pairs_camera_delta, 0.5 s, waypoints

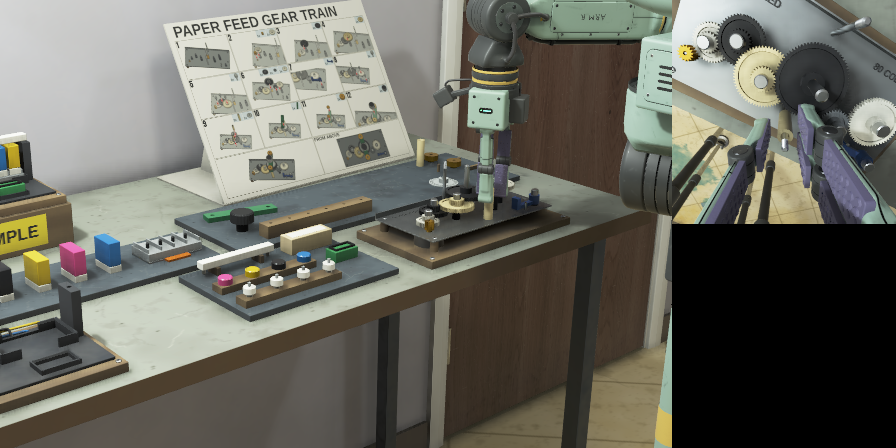R 219 -53 1599, 0 94 33, 37 -31 88, 24. Base. Camera 570, 1 -94 -34

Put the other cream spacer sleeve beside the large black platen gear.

position x=-2 y=-38 z=-5 rotation rx=-0.1 ry=-0.1 rz=-0.1
